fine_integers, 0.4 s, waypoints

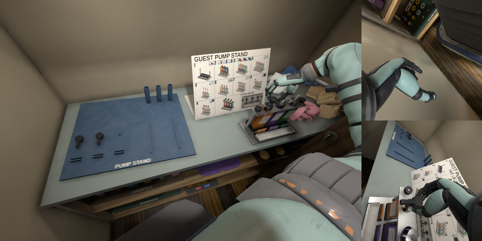R 274 -601 1021, -2 -2 -100, 81 58 -3, 22, tips 12 21 104, 21 55 105, 5 56 105. L 24 325 527, -48 23 -85, -86 5 50, 39, tips 13 -4 104, 12 -75 105, 6 -36 62. Base. Head -31 46. Camera 108 -44 1390, 52 -36 -77, -52 -85 5
27404,-60101,102142,-14291,-27891,495,2186,1194,2111,10412,2054,5545,10506,480,5569,10482,2375,32546,52678,18890,-21078,-7581,3904,1305,-404,10411,1228,-7507,10520,552,-3628,6206,0,0,0,-5476,8034

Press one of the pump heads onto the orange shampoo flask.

27469,-60090,102361,-14380,-27847,483,709,1485,4275,9664,1831,4390,10140,471,4584,10142,2375,32533,52668,18883,-21074,-7580,3924,1303,-409,10411,1228,-7519,10520,554,-3628,6214,0,-3,-2,-5471,8034
